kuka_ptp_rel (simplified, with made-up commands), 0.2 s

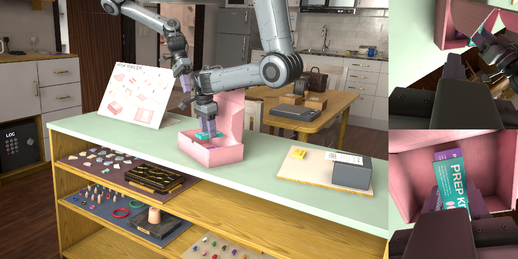R joints 9 21 -91 101 20 -83 84, 166 -1 94, 19 -5 -98, -22 -97 0, 43. L joints 18 68 -64 126 -50 -13 111, 209 177 225, -13 -52 -85, -20 -82 53, 0. Torso joints 646. Base. Camera -761 -889 509, 66 69 -30, 73 -68 4

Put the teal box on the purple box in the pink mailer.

R: PTP_REL {A1 -2.69, A2 -2.52, A3 3.57, A4 -8.32, A5 -1.71, A6 6.28, A7 -1.25}
R: GRIP(33.2)
